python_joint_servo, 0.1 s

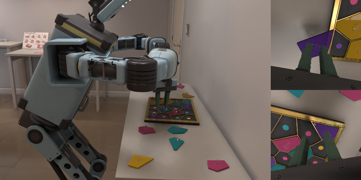R joints 120 42 -91 119 -87 86 145, 427 -144 80, -3 7 -100, -93 -38 0, 31. L joints 120 45 -91 118 -89 89 61, 443 184 78, 0 0 -100, -20 -98 0, 16. Torso joints 392. Base. Camera 334 -1221 472, -2 96 -29, 100 3 2
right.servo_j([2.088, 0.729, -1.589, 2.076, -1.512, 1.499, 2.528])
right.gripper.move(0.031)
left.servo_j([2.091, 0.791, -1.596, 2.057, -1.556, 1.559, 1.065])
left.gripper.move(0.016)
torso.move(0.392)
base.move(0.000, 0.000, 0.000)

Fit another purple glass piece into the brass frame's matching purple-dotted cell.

right.servo_j([2.090, 0.852, -1.585, 2.191, -1.512, 1.522, 2.478])
left.servo_j([2.085, 0.731, -1.587, 2.070, -1.557, 1.564, 1.443])
left.gripper.move(0.000)
